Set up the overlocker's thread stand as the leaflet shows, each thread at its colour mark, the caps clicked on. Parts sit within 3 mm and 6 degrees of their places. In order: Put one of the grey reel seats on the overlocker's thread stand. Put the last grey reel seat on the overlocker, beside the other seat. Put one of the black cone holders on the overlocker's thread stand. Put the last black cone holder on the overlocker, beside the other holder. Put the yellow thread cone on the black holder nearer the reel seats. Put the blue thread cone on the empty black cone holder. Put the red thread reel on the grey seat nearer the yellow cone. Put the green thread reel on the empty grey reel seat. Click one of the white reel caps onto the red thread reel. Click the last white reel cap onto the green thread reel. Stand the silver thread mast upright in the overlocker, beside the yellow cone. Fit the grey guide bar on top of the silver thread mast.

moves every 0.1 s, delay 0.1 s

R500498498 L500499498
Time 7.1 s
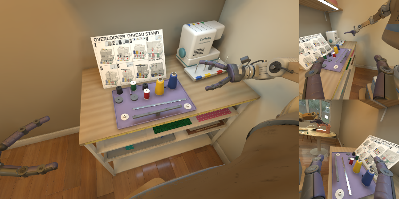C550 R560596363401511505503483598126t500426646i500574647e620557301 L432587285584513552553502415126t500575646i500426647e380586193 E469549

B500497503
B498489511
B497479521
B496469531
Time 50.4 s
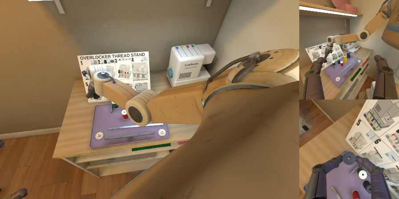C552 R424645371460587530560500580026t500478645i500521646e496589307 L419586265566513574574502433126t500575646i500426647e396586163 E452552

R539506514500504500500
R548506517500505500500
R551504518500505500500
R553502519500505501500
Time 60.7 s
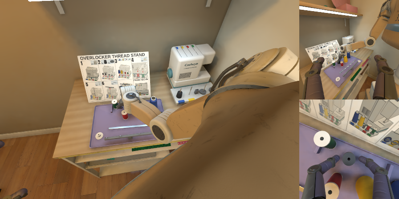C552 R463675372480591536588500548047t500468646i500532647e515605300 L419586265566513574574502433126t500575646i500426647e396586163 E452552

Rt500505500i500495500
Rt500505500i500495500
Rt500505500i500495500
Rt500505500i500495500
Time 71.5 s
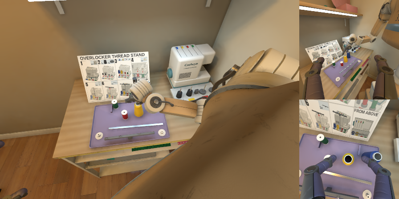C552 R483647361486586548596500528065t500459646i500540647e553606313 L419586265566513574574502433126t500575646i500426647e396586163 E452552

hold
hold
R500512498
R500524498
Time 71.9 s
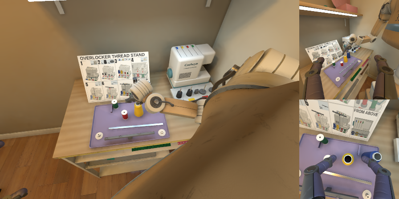C552 R484648362486586548596500528065t500459646i500540647e554606313 L419586265566513574574502433126t500575646i500426647e396586163 E452552

R500528498e497509480
R501527498e497507482
R501521499e496505486
R501514500e497503491
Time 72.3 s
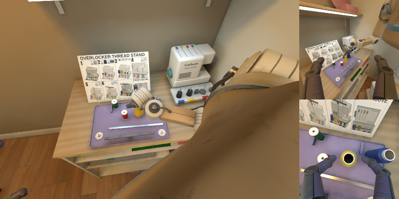C552 R483660361486587548596500528065t500459646i500540647e552610306 L419586265566513574574502433126t500575646i500426647e396586163 E452552

hold
R501501500
hold
Rt500505500i500495500
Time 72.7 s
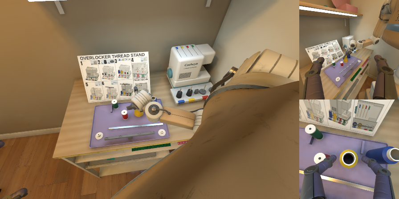C552 R483663361486587548596500528065t500459646i500540647e551610304 L419586265566513574574502433126t500575646i500426647e396586163 E452552

R501498499
Rt500505500i500495500
Rt500505500i500495500
Rt500505500i500495500
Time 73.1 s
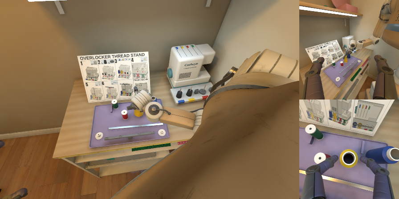C552 R483663361486586548596500528055t500464646i500536647e552610304 L419586265566513574574502433126t500575646i500426647e396586163 E452552

Rt500505500i500495500
Rt500504500i500495500
Rt500504500i500495500
Rt500504500i500495500
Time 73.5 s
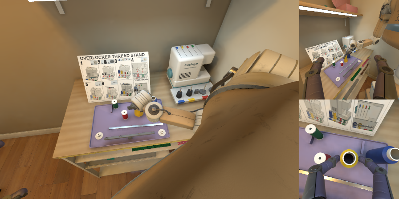C552 R483663361486586548596500528043t500470646i500530647e552610304 L419586265566513574574502433126t500575646i500426647e396586163 E452552

Rt500499500i500498500
Rt500504499i500492498
Rt500510498i500485496
Rt500514496i500480494
hold
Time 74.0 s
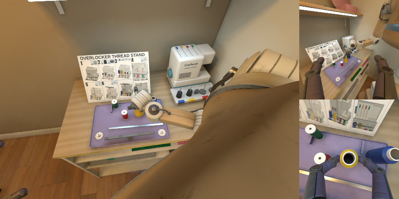C552 R483663361486586548596500528039t500472646i500527646e552610304 L419586265566513574574502433126t500575646i500426647e396586163 E452552

Rt500514496i500480494
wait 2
R501488502
R503478505
R506470515500501500500
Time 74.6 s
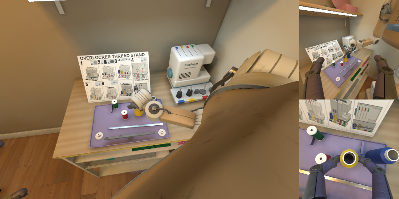C552 R483660362486586548596500528038t500472646i500527646e552610304 L419586265566513574574502433126t500575646i500426647e396586163 E452552

R510466526501502500500
R514464532501503500500
R518465535501504500500
R523468533500505500500
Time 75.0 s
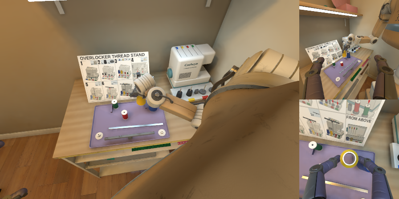C552 R488646373487586549597500525038t500472646i500527646e551609308 L419586265566513574574502433126t500575646i500426647e396586163 E452552

R530472529500507500500
R539477524500508500500
R545484517500508500500
R549490511500509500500
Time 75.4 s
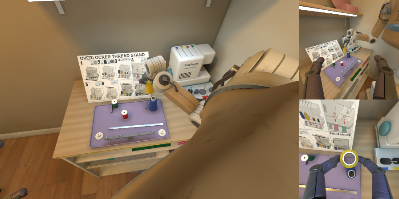C552 R502636385492586550599500515038t500472646i500527646e550608310 L419586265566513574574502433126t500575646i500426647e396586163 E452552

R552494507500509499500
R552495505499509499500
R551495504500508499500
R552495505500508499500
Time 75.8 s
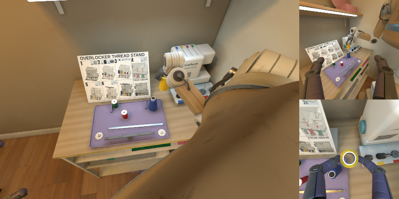C552 R524633388498587550600501503038t500472646i500527646e555609307 L419586265566513574574502433126t500575646i500426647e395586163 E452552

R552494506501508499500
R551495508501507499500
R552496509501507498500
R551499509500508498500
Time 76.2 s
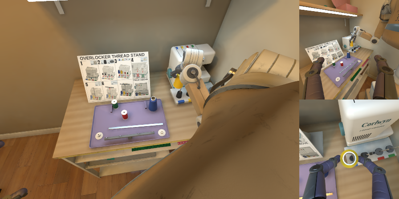C552 R546632391504587550600500493038t500472646i500527646e555610303 L419586265566513574574502433126t500575646i500426647e395586163 E452552

R549502510500507499500
R540505509500506500500
R528507506500504500500
R515504503500502499500
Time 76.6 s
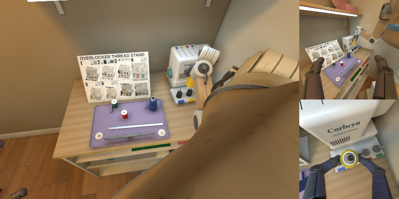C552 R564633394508587549599500483038t500472646i500527646e552610305 L419586265566513574575502433126t500575646i500426647e395586163 E452552

R505500500500501499500
hold
hold
hold
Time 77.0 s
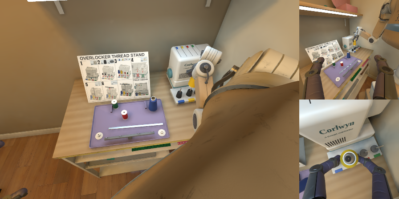C552 R567634395510587549598499482038t500472646i500527646e551609306 L419586265566513574574502433126t500575646i500426647e395586163 E452552

hold
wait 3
R500500498
R499502497
R499503497
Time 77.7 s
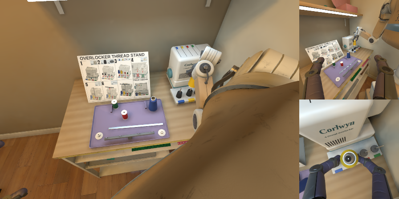C552 R566635395510587549598499482038t500472646i500527646e551609306 L419586265566513574574502433126t500575646i500426647e395586163 E452552

R499504498
R500504499
R500504499
R500504499
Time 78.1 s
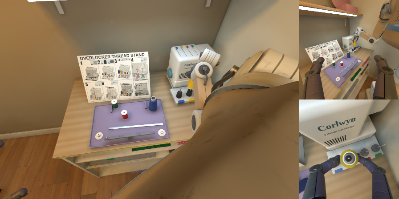C552 R566637395510587549598499482038t500472646i500527646e550610305 L419586265566513574574502433126t500575646i500426647e395586163 E452552

hold
R501499499
hold
hold
R501509499
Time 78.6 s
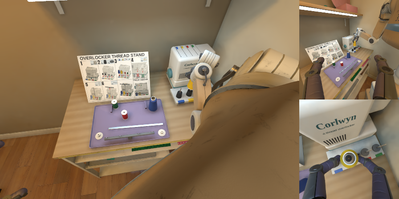C552 R566638394510587549598499482038t500472646i500527646e549610305 L419586265566513574574502433126t500575646i500426647e395586163 E452552

R501521499
R499528499
R500528499e485502495
R500524498
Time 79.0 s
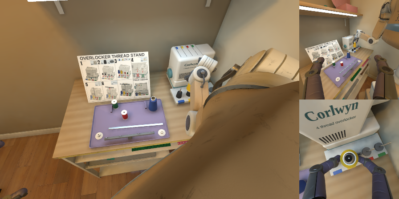C552 R566646395509587549598499482038t500472646i500527646e543611304 L419586265566513574575502433126t500575646i500426647e395586163 E452552

R501518498
R501512498
R501508499t500510497i500485496
R500503500t500504499i500495499
